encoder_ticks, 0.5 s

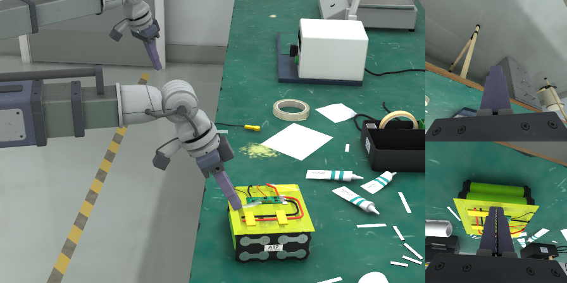R joints 30 41 41 -3 -64 6, 555 -469 840, 36 -25 -90, 57 82 0, 1. L joints 1 155 162 1 -70 -1, 847 182 830, 34 0 -94, 0 100 0, 0. Torso joints 565. Camera -119 -1177 1525, 57 66 -49, 76 -65 1
2385,41,41,2019,1318,2117,1,2060,155,162,2056,1248,2036,0,565

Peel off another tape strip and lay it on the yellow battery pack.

2385,43,43,2018,1318,2118,13,2060,155,162,2056,1248,2035,0,565
